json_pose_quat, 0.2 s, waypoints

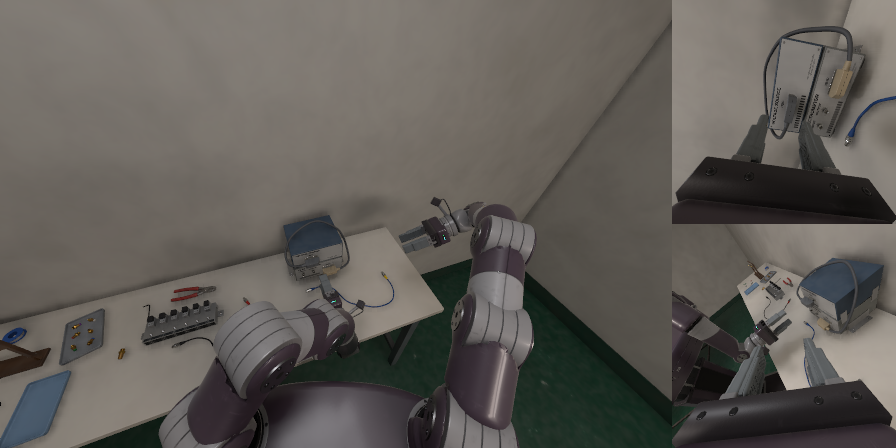R 530 -214 330, -11 88 -46, 95 -4 -30, 54. L 488 53 159, 93 36 -1, -1 1 -100, 44. Base. Camera 26 -1 888, 73 1 -69, 2 -100 0
{"right": {"position": [0.530, -0.214, 0.330], "rotation": [0.442, -0.669, -0.533, -0.272], "gripper": 0.054}, "left": {"position": [0.488, 0.053, 0.159], "rotation": [0.582, -0.584, 0.405, -0.395], "gripper": 0.044}, "base": [0.000, 0.000, 0.000]}

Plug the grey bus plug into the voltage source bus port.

{"done": true}
